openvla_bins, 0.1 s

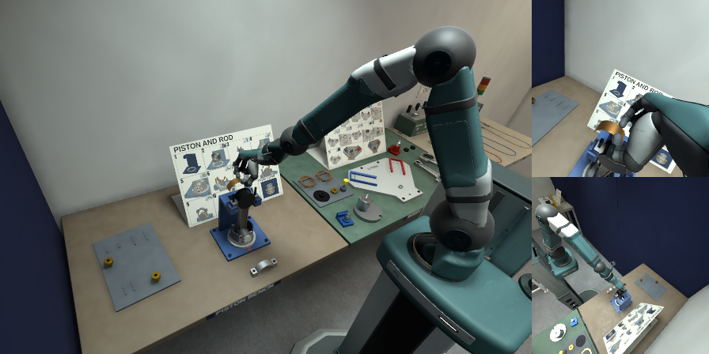R -79 15 921, -39 82 41, -53 -57 63, 6, tips 18 31 106, 18 60 108, 6 44 65. Base. Camera 856, 10 -79 -61

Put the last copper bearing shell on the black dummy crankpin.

133 126 131 128 130 125 7 128 128 128 128 128 128 128 128 128 128 128 128
